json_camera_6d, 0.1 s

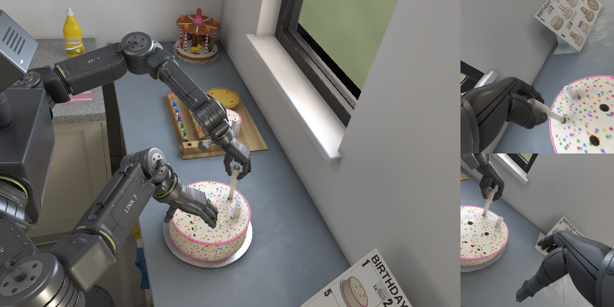R -92 146 914, -12 73 67, 98 -2 20, 81, tips 13 -10 103, 18 89 104, 3 90 105, -11 90 102, -24 88 86. L 14 59 1175, -12 75 65, -97 -24 9, 14, tips 13 -26 104, 20 -52 105, 5 -53 105, -9 -36 47, -18 -35 43. Base. Camera 1909, 12 -74 -67
{"right": {"position": [-0.092, 0.146, 0.914], "rotation": [-0.158, -0.679, 0.717, 0.980, -0.017, 0.200], "gripper": 0.081, "thumb": [0.013, -0.010, 0.103], "index": [0.018, 0.089, 0.104], "middle": [0.003, 0.090, 0.105], "ring": [-0.011, 0.090, 0.102], "little": [-0.024, 0.088, 0.086]}, "left": {"position": [0.014, 0.059, 1.175], "rotation": [-0.219, 0.622, -0.752, -0.968, -0.236, 0.087], "gripper": 0.014, "thumb": [0.013, -0.026, 0.104], "index": [0.020, -0.052, 0.105], "middle": [0.005, -0.053, 0.105], "ring": [-0.009, -0.036, 0.047], "little": [-0.018, -0.035, 0.043]}, "base": [0.000, 0.000, 0.000]}

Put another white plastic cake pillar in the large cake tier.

{"right": {"position": [-0.092, 0.146, 0.914], "rotation": [-0.158, -0.679, 0.717, 0.980, -0.017, 0.200], "gripper": 0.081, "thumb": [0.013, -0.010, 0.103], "index": [0.018, 0.089, 0.104], "middle": [0.003, 0.090, 0.105], "ring": [-0.011, 0.090, 0.102], "little": [-0.024, 0.088, 0.086]}, "left": {"position": [0.010, 0.081, 1.195], "rotation": [-0.218, 0.616, -0.757, -0.968, -0.237, 0.086], "gripper": 0.000, "thumb": [0.014, -0.037, 0.101], "index": [0.019, -0.047, 0.103], "middle": [0.005, -0.049, 0.103], "ring": [-0.009, -0.036, 0.047], "little": [-0.018, -0.035, 0.043]}, "base": [0.000, 0.000, 0.000]}
